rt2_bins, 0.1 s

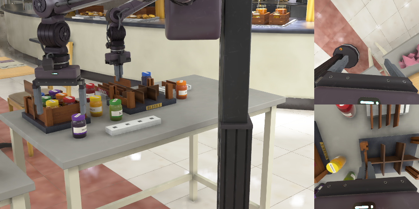R 382 -371 141, -1 1 -100, -74 -68 0, 5. L 402 422 243, 0 0 -100, 100 -2 0, 110. Base. Camera 45 1484 586, 8 -95 -29, -100 -8 -2

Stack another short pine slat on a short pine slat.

0 129 129 127 128 128 128 255 128 128 128 128 128 128 0 128 128 128
